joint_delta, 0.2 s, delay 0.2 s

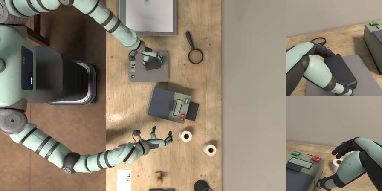R joints 74 57 -30 70 82 -65 70, 736 -282 177, 34 53 -78, 93 -34 17, 60, tips 13 3 104, 18 75 105, 4 76 105. L joints 126 35 -137 77 -126 6 -40, 699 41 73, 15 -59 -79, -98 -19 -4, 74, tips 13 3 105, 17 -84 105, 3 -84 105. Torso joints 199. Camera 612 -124 1048, 4 1 -100, 100 0 4

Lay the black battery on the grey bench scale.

R498501501499503501496499t500500500i500500501m500499501 L418534599502445577474485t502455494i499533499m500518499
